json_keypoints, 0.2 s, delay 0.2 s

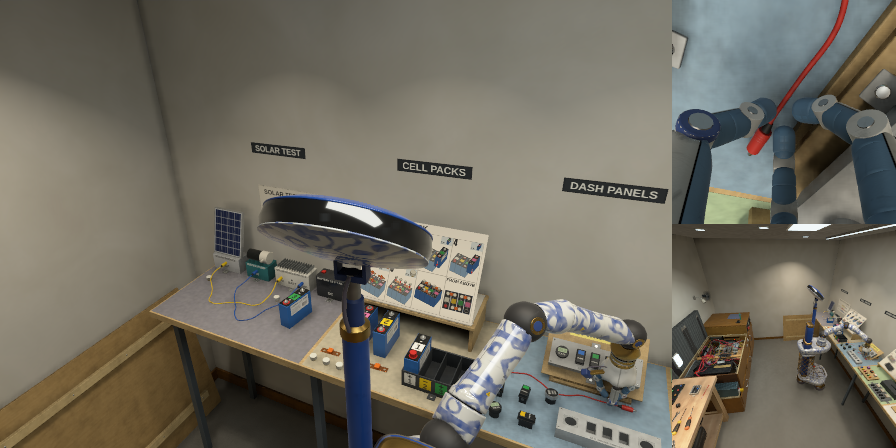R 538 -345 32, 12 0 -99, 99 0 12, 15, tips 0 -15 147, 14 8 146, -13 8 146. Base. Camera -690 -187 1114, 78 45 -44, 48 -88 -6
{"arm": {"points": [523.6, -345.1, 150.9, 520.8, -344.9, 29.7, 555.2, -344.8, 33.8], "thumb": [0.0, -15.2, 146.6], "index": [13.6, 7.9, 146.1], "middle": [-13.1, 7.6, 146.1]}, "base": [0.0, 0.0, 0.000]}

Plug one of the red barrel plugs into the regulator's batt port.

{"arm": {"points": [530.1, -361.1, 131.0, 524.2, -360.5, 9.9, 558.7, -360.5, 13.2], "thumb": [0.0, -15.6, 146.5], "index": [13.8, 7.6, 146.1], "middle": [-12.9, 7.7, 146.1]}, "base": [0.1, -0.2, 0.000]}
